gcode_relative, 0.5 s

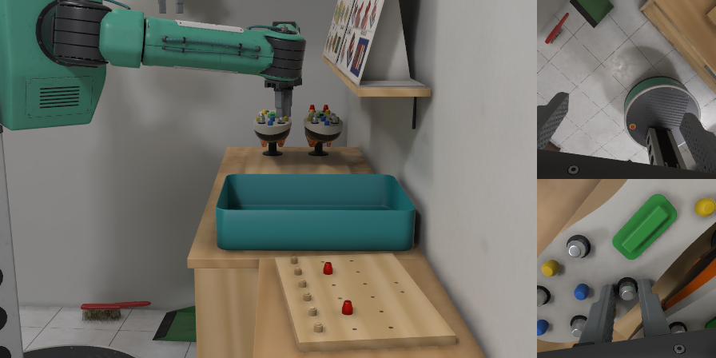R 672 -63 162, 0 0 -100, 94 35 0, 23. L 552 373 437, 0 0 -100, 0 -100 0, 110. Base. Camera -349 -1546 431, 53 81 -24, 84 -55 0

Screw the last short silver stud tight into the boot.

T1 G91 G1 X0.1 Y0.2 Z0.0 A0.0 B0.0 C-1.0 S0.0
T2 G91 G1 X0.3 Y0.2 Z-0.2
